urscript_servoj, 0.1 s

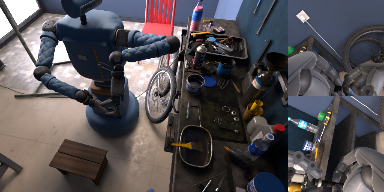R joints 83 -5 -91 71 -84 9 -93, 504 310 85, -42 90 4, 81 40 -44, 0, tips 17 36 107, 24 52 109, 6 45 63, -14 43 56. L joints 140 67 -115 132 70 -81 82, 504 303 137, 0 -1 -100, -96 -29 0, 9, tips 17 -34 123, 25 -61 124, 6 -59 123, -13 -42 58. Torso joints 214. Camera 1057 563 876, -63 -13 -76, -20 98 0
servoj([1.4480, -0.0890, -1.5909, 1.2453, -1.4610, 0.1511, -1.6248]) # right
rq_move(255) # right
set_thumb([0.017, 0.036, 0.107]) # right
set_index([0.024, 0.052, 0.109]) # right
set_middle([0.006, 0.045, 0.063]) # right
set_ring([-0.014, 0.043, 0.056]) # right
servoj([2.4353, 1.1730, -2.0148, 2.3059, 1.2148, -1.4067, 1.4358]) # left
rq_move(231) # left
set_thumb([0.017, -0.034, 0.123]) # left
set_index([0.025, -0.061, 0.124]) # left
set_middle([0.006, -0.059, 0.123]) # left
set_ring([-0.013, -0.042, 0.058]) # left
set_torso([0.214])

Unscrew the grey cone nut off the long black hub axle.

servoj([1.4511, -0.0911, -1.5937, 1.2437, -1.4628, 0.1509, -1.6209]) # right
set_thumb([0.023, 0.050, 0.102]) # right
set_index([0.023, 0.033, 0.090]) # right
set_ring([-0.013, 0.043, 0.056]) # right
servoj([2.3910, 0.9914, -1.9916, 2.2508, 1.2688, -1.6761, 1.9239]) # left
rq_move(255) # left
set_thumb([0.018, -0.041, 0.121]) # left
set_index([0.025, -0.057, 0.123]) # left
set_middle([0.006, -0.056, 0.122]) # left
set_ring([-0.013, -0.043, 0.057]) # left
